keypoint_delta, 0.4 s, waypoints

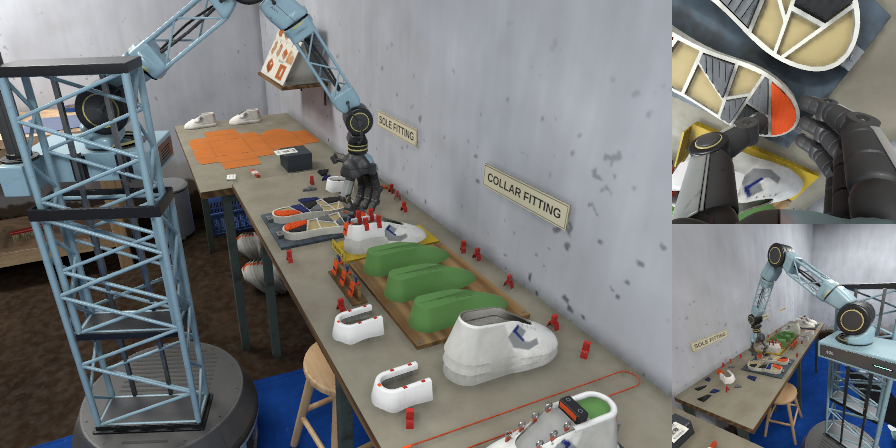R 51 655 1473, 0 100 0, 66 0 75, 43, tips 0 -34 176, 30 28 178, 0 32 179, -30 28 177. Base. Camera 717, -1 44 90, 100 3 0

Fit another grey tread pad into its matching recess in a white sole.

R500492502497500496503500504t500499500i500504501m500501500r500504501 B500500500
